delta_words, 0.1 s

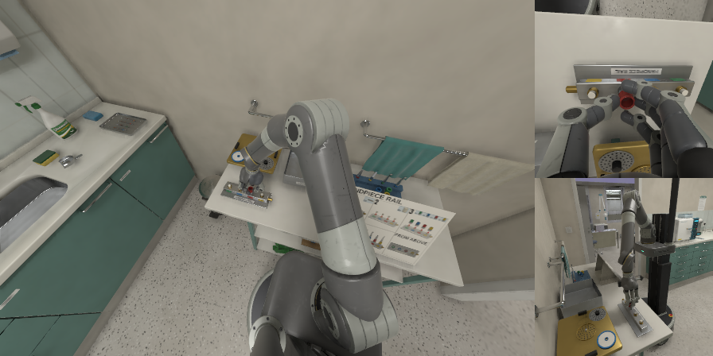R -84 815 498, -9 99 4, -94 -10 33, 21, tips 0 -18 174, 30 4 173, 0 26 179, -30 5 173. Base. Camera 904, 0 82 57, 100 0 0

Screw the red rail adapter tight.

R left 3 near 3 tipnear 1 cw 26 close 15t500521490i500500500m500473491r500499500 B500500500
